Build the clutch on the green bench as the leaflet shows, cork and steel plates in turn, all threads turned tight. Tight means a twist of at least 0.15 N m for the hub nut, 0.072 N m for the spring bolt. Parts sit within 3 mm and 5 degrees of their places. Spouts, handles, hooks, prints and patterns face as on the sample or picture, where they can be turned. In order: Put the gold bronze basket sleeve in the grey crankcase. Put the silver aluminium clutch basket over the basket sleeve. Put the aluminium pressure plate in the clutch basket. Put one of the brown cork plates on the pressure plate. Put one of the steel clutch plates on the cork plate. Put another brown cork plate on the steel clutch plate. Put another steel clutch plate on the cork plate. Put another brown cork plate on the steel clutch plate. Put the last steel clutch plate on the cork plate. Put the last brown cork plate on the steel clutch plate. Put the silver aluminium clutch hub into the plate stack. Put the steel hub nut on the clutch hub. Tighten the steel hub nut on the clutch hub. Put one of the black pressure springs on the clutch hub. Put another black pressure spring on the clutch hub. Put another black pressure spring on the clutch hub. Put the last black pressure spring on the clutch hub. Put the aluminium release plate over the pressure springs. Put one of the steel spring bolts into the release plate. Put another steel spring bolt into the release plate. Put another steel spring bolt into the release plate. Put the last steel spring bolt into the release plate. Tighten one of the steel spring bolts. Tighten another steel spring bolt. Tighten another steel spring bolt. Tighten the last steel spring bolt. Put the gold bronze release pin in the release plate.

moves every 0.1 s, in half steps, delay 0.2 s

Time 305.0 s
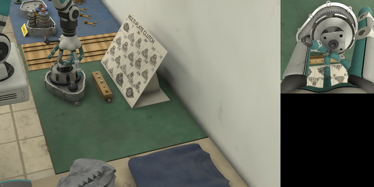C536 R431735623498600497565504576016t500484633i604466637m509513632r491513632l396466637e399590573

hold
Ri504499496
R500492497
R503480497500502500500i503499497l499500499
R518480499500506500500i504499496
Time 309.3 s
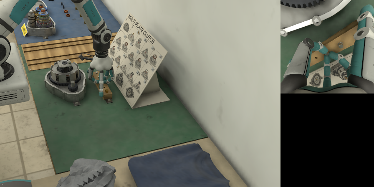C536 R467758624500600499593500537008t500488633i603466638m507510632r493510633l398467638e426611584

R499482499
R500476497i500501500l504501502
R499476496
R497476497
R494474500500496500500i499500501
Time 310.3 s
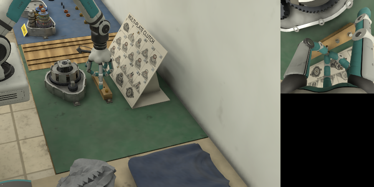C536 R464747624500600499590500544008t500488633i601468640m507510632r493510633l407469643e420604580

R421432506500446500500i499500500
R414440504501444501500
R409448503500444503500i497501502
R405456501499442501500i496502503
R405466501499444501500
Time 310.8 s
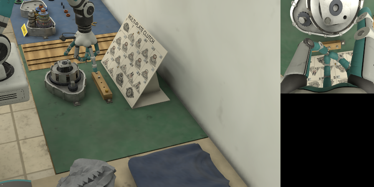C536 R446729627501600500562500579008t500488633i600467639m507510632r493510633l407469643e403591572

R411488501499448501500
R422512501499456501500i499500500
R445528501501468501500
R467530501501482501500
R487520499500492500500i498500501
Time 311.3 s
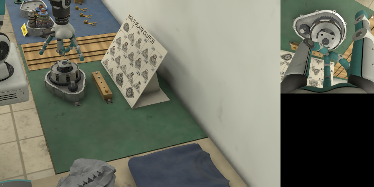C536 R422724628501600499517501599008t500488633i596469642m507510632r493510633l407469643e391586567

hold
hold
hold
R499504499497500503500
R499512499494502506500
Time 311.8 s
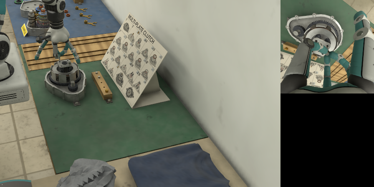C536 R418728628501600499508501600008t500488633i594469643m507510632r493510633l407469643e391587569

R499518499
R500520497
R499520496
R499516496
hold
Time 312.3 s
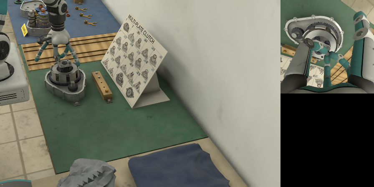C536 R418732628498600496509504600008t500488633i594469643m507510632r493510633l407469643e393589573

R499502499i499501500
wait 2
Rt500503498r502498498
Rt500501499m500499499r501499499
Rt500499500m500501500r500501500
Rm501501500
R500498497t500499500r499501500
Rt500498500m501501500r499501500
Rt500497500m502503500r498503500
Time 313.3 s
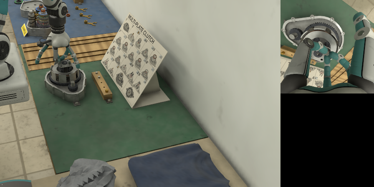C536 R418734628498600497509504600010t500487633i593470643m508511633r492511633l407469643e394589575

Rt500497500i501499499l499500499
Ri509497495m501502500r499502500l490497494
Ri512496493l485495490
Ri515495490l485495490
Ri511496491l490497492
Ri508497493l494498495
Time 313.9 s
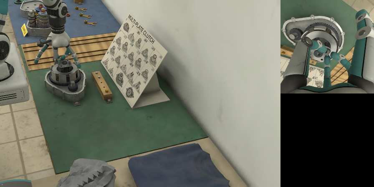C536 R418734628498600497509504600017t500484633i600468639m510513632r490514633l399467639e394589575

Rl497499497
hold
R500496497499498499500i502500499
R501486499l497499497
R507476501500492500500
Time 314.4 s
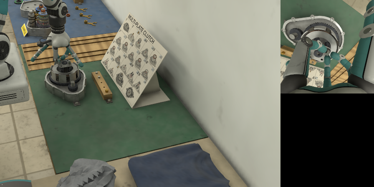C536 R418734628498600497509504600017t500484633i612463630m510513632r490514633l389464631e394589575

R527474507501474501500
R545480511501456501500
R554488514501444501500
R554492514501438501500
R551498511501434501500
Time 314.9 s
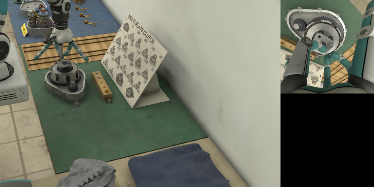C536 R423730630499600496490504599017t500484633i612464630m510513632r490514633l389464631e395589573

R547504510503434500500
R542512511503434500500
R540516511503434500500
R537522511501434501500
R535526510501436501500
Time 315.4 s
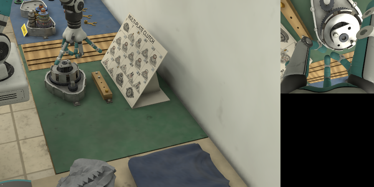C536 R437730634499600498436501577017t500484633i612464630m510513632r490514633l389464630e401592576

R535530510503436500500
R535530510503434500500
R535532510503434500500
R537534511503436500500
R538538513503436500500
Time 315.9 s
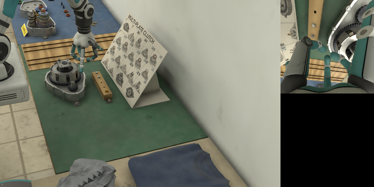C536 R447738637499600498403499526017t500484633i612464630m510513632r490514633l389464630e409599583

R540540514503438500500
R535534510501450499500
R527526507503466497500
R514512503501482499500
hold
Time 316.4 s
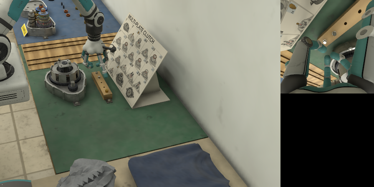C536 R457748641499600499404499471017t500484633i612464630m510513632r490514633l389464630e417608589

hold
R499498499
R499500499
R499512499501498499500
R499524499
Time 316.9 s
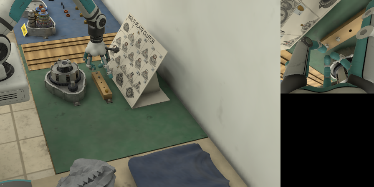C536 R459750642499600500407499463017t500484633i612464630m510513632r490514633l389464630e418610590

R499530499
R499528499
R500522497501500499500
R500516497
R499508496
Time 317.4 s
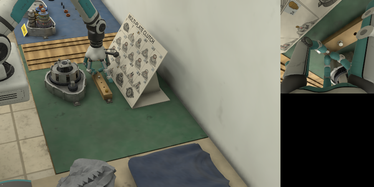C536 R459757642500600500407500462017t500484633i612464630m510513632r490514633l389464630e420614592

hold
Rt500499500
hold
Rt500501500m499499500r500499500l499500499
Rt500504501m498497501r502496501
hold
Rt500504501m498497501r503496501
Rt500505500m497496500r503496500
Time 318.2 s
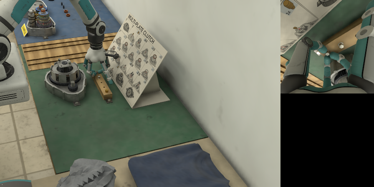C536 R459759642500600501407501462012t500486632i612464630m508512632r491511632l389464631e420615593

Rt500501499m500500499r501500499
Rt500502498i499500500m499498498r501498498l499500499
Rt500503497i496501503m498497497r502497497l502501502
Ri494502505l505501504
Ri496501504l505501504
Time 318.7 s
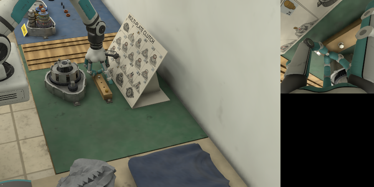C536 R459759642500600501407501462008t500488632i610464632m508510632r493510632l390465632e420615593

Ri498501502l505501504
Rl504502503
hold
hold
R497494497i499500501l503501502
R497486497l504501502
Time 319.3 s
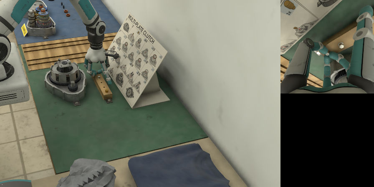C536 R459759642500600501407501462008t500488633i603467638m507510632r493510632l398467638e420615593

R499478499
R500476497t500504497r502498498l503501502
R499478496l504501502
R496478496
R489472494500502500500
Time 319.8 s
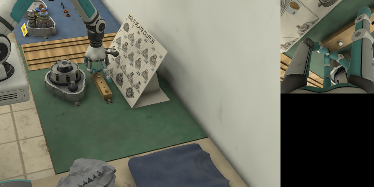C536 R459755642500600501407501462008t500488633i601467639m508510632r493509633l402468641e419613592

R477466489500506500500
R463454480500510500500
R451440473500514500500
R442430470500520500500
R436428467500524500500
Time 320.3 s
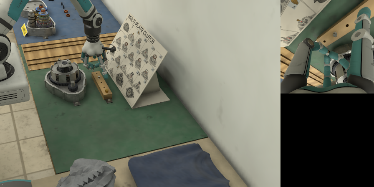C536 R454747640501600501406501466008t500488633i601467639m508510633r493510633l406469643e415606587

R434428467500524500500
R435430466499524501500
R432438460500526503500
R431452453501528501500
R435482449500526500500
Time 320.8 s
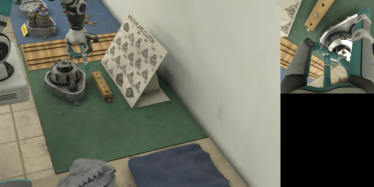C536 R438729632501600501401501486008t500488633i601467639m508510633r493510633l406469643e400590573

R446512452499520501500
R462528465499512501500
R479528479500508500500
R490518490
hold
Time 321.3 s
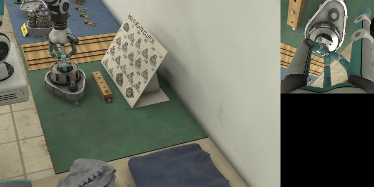C536 R423726620501600501400501507008t500488633i601467639m508510633r493510632l406469643e391584563

hold
hold
R500504497499500499500
R499512499
R500518500500500497500
R500520497
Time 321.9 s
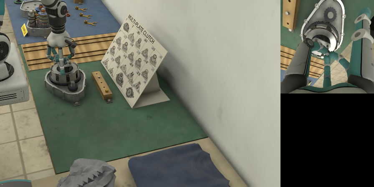C536 R422729619502600500400502509008t500488633i601467639m508510633r493510632l406469643e391585565

R500518497
R500514497
hold
R500502497
hold
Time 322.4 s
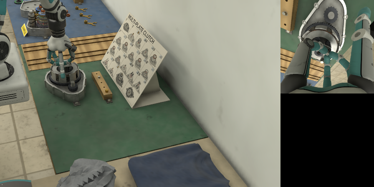C536 R422734619503600500400503509008t500488633i601467639m508510633r493509632l406469643e393587569

hold
Rt500502499m499499499r501499499
Rt500500499i501500500m500499500r500499500
Rt500499500m500501500r500501500
Rm501501500r499501500
Rt500498500
Rt500498500i499500501m501501500r499502500
Rt500497500i500500501m502503500r498503500
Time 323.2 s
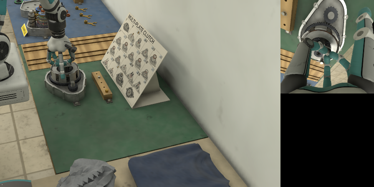C536 R422734619503600500400503509010t500488633i601467639m508511633r492510633l406469643e393587569

Ri499500501
Rt500498500i504499497m501501500l493498496
Ri505498496l488496492
Rl487496491
Ri504498496l489496492
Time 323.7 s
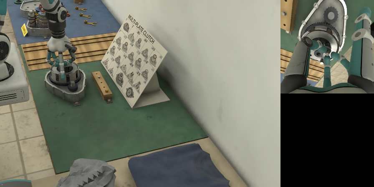C536 R422734619503600500400503509017t500484633i602467638m510514633r490513633l403469641e393587569

Ri504499497l492497493
Ri504499496l495498495
Ri505499496
R500492497
R501480499l498499498
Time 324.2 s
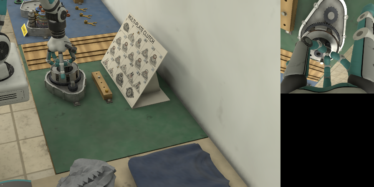C536 R422734619503600500400503509017t500484633i606466635m510513633r490513633l391464633e393587569

R514474503500498500500i504499496l495499496
R537476509500492500500i504498496
R561484516499484501500l496499496
R579492520499478501500l497499497
R586510521499474501500i503499497l497499497
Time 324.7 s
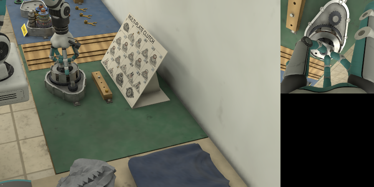C536 R427730621503600500400503505017t500484633i610465632m510513633r490513633l389464631e393586567

R585530523501470501500l497499497
R579546523501470501500l497499497
R574556523500470500500
R565560523500474500500
R558558521500478500500
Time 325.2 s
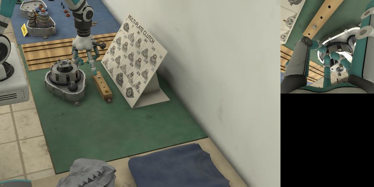C536 R449737628500600500402500479017t500484633i611464631m510513633r490513633l389464631e407594576

R548546517501484499500
R534532511501488499500
R520518506
hold
R500500497
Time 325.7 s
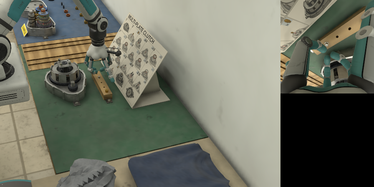C536 R462750633500600500407500463017t500484633i611464631m510513633r490513633l389464631e419607585

hold
hold
R500512497501498501500
R499526496
R499530496
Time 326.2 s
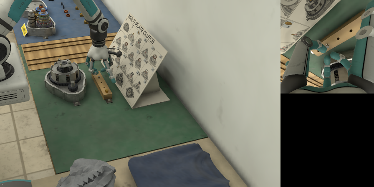C536 R463750633500600500407500463017t500484633i611464631m510513633r490513633l389464631e420608586

R499528499
R499522499
R499516499
R497508497
hold
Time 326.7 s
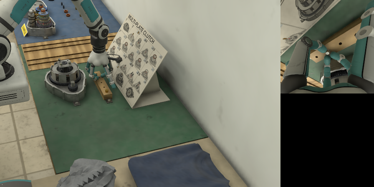C536 R463758633499600500407499462017t500484633i611464631m510513633r490513633l389464631e423612588

hold
Rt500501500m499499500r501499500l498499498
Rt500504500m497497500r503496500
R500500497
Rt500504501m497497501
Rt500504501m497497501r503497501
Rt500499500m500499500r501500500
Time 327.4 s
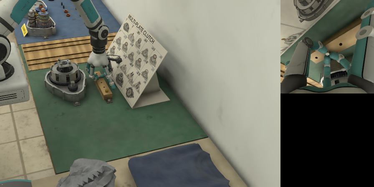C536 R463759633499600500407500462010t500487632i611464631m508511632r492511632l388464630e423613589

Rt500502498i500500499m499498498r501498498l501500501
Rt500503497i497501503m499498497r502498497l504501504
Ri495502504m498498498l506502506
Ri495502504l507502506
Ri496502503l506502505
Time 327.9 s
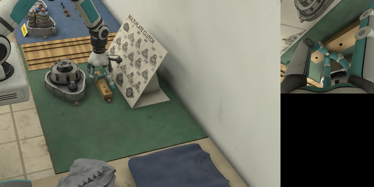C536 R463759633499600500407500462008t500488632i609464633m507510632r493509632l389464631e423613589

Ri494502504m498497498
Ri494502504l503501502
Ri494502504
R497492497i494502504
R497484497l502501502
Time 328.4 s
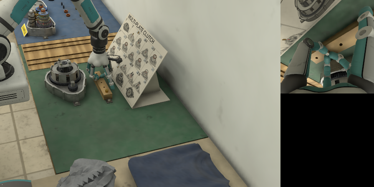C536 R463759633500600500407500462008t500488632i601467639m507510632r493510632l397466638e423613589

R499476496i496501502l503501502
R499476496
R496476499500502500500
R490472501500506500500
R476462504500518500500i499500500l501501501
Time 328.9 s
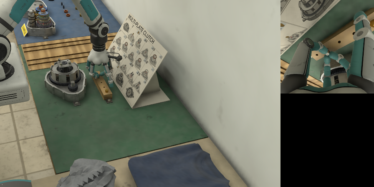C536 R463755633499600500407500462008t500488632i594469643m507510632r493510632l401468640e422610587

R460454506500532500500
R449448506500544500500
R445444504500554500500l500500499
R445446501500558500500
R446448497501560501500
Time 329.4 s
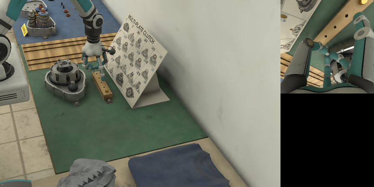C536 R455745634500600500401500483008t500488633i593470643m507510632r493510632l402469641e415603584

R446452491501560501500t500504497r501498499l504501502
R445456487499558501500
R438462486499556501500
R432470486501554501500
R441484489501544501500
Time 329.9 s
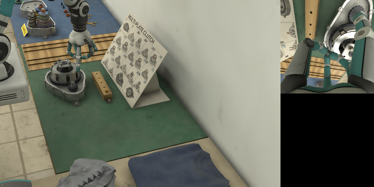C536 R440732633500600501407500537008t500488632i593470643m507510632r493510632l405469642e403593576

R455496491499528501500
R476502496499514501500
hold
R499498499
hold
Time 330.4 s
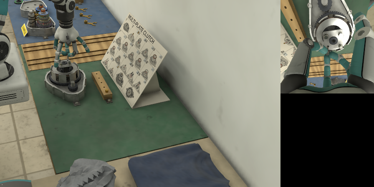C536 R427728631500600500424500565008t500488632i593470643m507510632r493510632l406470643e395589572

hold
R497504500500498497500
R496510501497498494500
R496518499
R499522499
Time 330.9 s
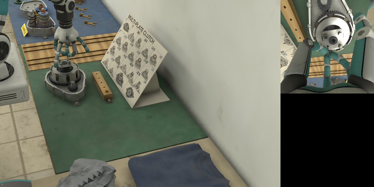C536 R427729632501600500424501566008t500488632i593470643m507510632r493510632l406470643e395589572

R500520497
R500516497
R500508497
hold
hold
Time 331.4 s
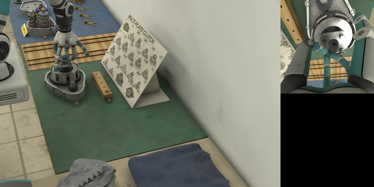C536 R427734632502600499424502565008t500488632i593470643m507510632r493509632l406470643e397591576

Rt500503498m499498499
Rt500501500m500499500r501500500
Rt500499500m500501500r500501500
Rr499501500
Rt500499500m501501500r499501500
Rt500498500m501501500r499501500
Rt500497500m502502500r498502500
Ri501500499r498502500l499500499
Ri510497494r499502500l490497494
Ri512496493l486495491
Ri515495490r500501500l485495490
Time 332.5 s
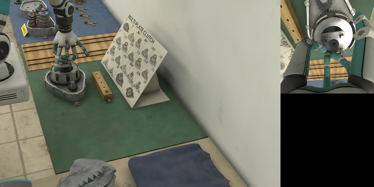C536 R427734632502600499424502565014t500484633i593470643m509512633r491512632l406470643e397591576

Ri511496492l490496492
Ri508498494l494498495
Ri504499496l497499497
Rl497499497
Ri501499499
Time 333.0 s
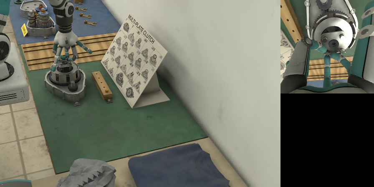C536 R427734632502600499424502565016t500484633i611464631m510513633r491513632l390464632e397591576

R500490497i504499496
R497478497501500501500i504499496
R497464497503500503500
R497458497i503499497
R500460497i502499498
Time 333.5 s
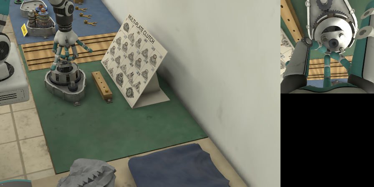C536 R427732632502600499424502565016t500484633i611464631m510513633r491513632l389464631e396590575

R499468499500500503500
R499482499i503499497
hold
R500498497
hold
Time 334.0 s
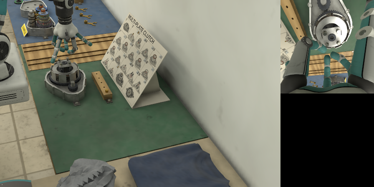C536 R426724632500600500424500565016t500484633i611464631m510513633r491513632l389464631e394587569

Rt500499500m500501500
Rt500491507m505507507r495507507
Rt500473514m518526516r481526516
Rt500447516m530542516r470542516
Rt500442508m537551507r463551507
Rt500453500
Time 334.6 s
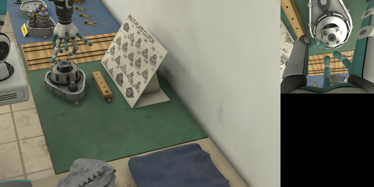C536 R427724632500600500424500565049t500467643i611464631m519526644r481526644l389464631e394587569

Rt500474496m517522496r483523496
hold
hold
hold
hold
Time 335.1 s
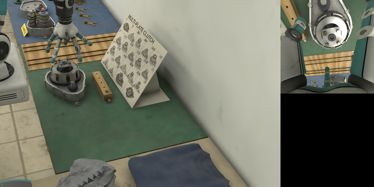C536 R427724632500600500424500565158t500411647i611464631m553572647r447572647l389464631e394587569

Rt500505501m499500499r500500499
Rt500517505m492490504r507490504
Rt500529507m489485505r511485505
Rt500529506m489485505r511485505
Rt500529502m489485503r511485503
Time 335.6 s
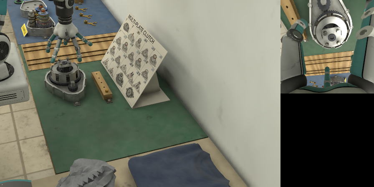C536 R427724632500600500424500565150t500420649i612464630m549568648r450569648l389464631e394587569

Rt500529499m490486502r510486502
Rt500527498m491487502r509488502
Rt500520499m492489502r508489502
Rt500518498m492490501r507490501
Rt500519496m492489500r508489500
